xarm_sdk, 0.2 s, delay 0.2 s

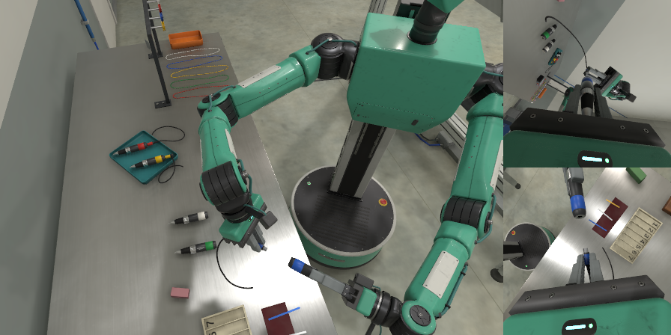R 706 -283 242, 8 37 -93, 98 -18 1, 11. L 733 -139 232, -18 -98 1, 41 -7 91, 25. Camera 999 -200 936, -57 -19 -80, -31 95 0
right.set_servo_cartesian([706.4, -283.2, 242.5, 179.5, -22.1, 79.6])
right.set_gripper_position(82)
left.set_servo_cartesian([733.4, -139.3, 231.7, 89.5, 24.6, -10.4])
left.set_gripper_position(193)

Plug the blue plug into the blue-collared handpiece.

right.set_servo_cartesian([707.8, -275.0, 242.2, 179.4, -22.1, 79.6])
right.set_gripper_position(3)
left.set_servo_cartesian([733.8, -140.0, 232.4, 89.7, 28.7, -10.4])
left.set_gripper_position(2)
